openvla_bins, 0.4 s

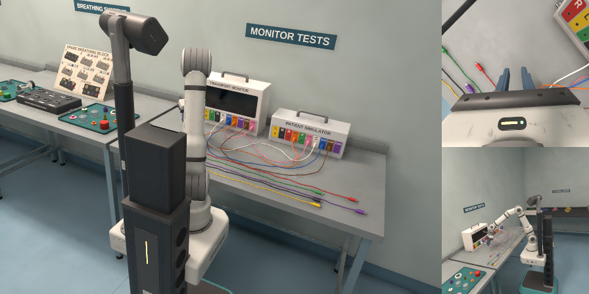R -169 -140 1577, -26 61 75, 88 -17 45, 25. Base. Camera 1557, 7 -88 -47

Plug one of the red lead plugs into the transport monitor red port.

78 145 117 132 77 102 57 128 128 128
